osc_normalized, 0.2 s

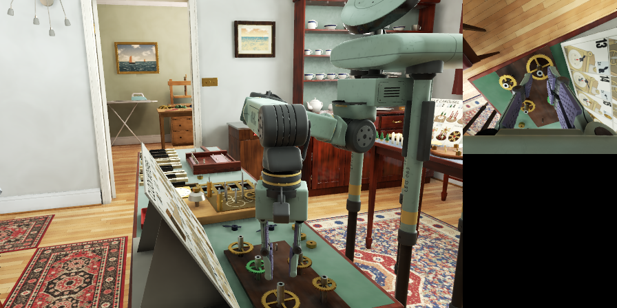R 655 445 97, 0 0 -100, 92 -39 0, 28. Base. Camera 865 943 415, -24 -95 -22, -97 25 -2

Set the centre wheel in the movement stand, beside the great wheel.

[-0.001, 0.001, -0.136, 0.000, 0.000, 0.000, 0.53, 0.000, 0.000, 0.000]
